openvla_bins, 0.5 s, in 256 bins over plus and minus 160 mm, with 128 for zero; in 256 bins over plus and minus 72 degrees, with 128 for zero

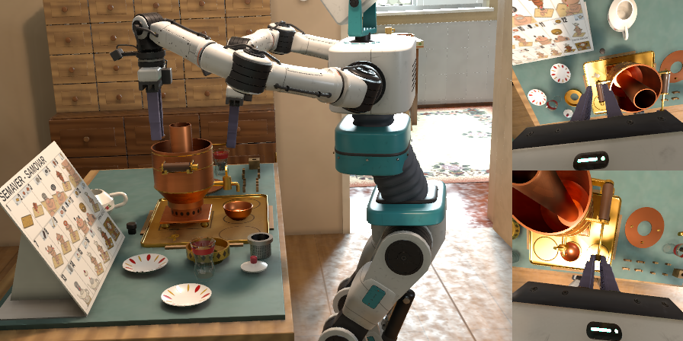R -69 -78 1976, -10 95 28, 2 -28 96, 12. L -241 -91 1746, 4 96 28, 2 -28 96, 26. Base. Camera 675, -4 -96 -28

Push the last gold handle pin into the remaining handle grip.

104 128 128 128 128 128 13 128 128 128 128 128 128 51 128 128 128
